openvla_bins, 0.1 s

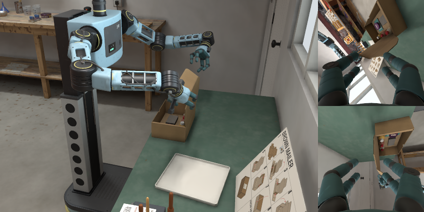R 109 -18 1323, 32 31 90, -89 -23 40, 52, tips 18 -34 131, 19 34 131, -19 34 131, -19 -34 131. L 213 -224 1725, -34 77 -54, 63 61 48, 51, tips 19 34 131, 19 -34 131, -19 -34 131, -19 34 131. Base. Camera 1619, 1 -89 -46

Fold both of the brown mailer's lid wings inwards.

128 128 128 128 128 128 120 128 128 128 128 128 128 128 128 128 128 128 128 131 129 127 131 148 107 120 128 128 128 128 128 128 128 128 128 128 128 128 128 128 128
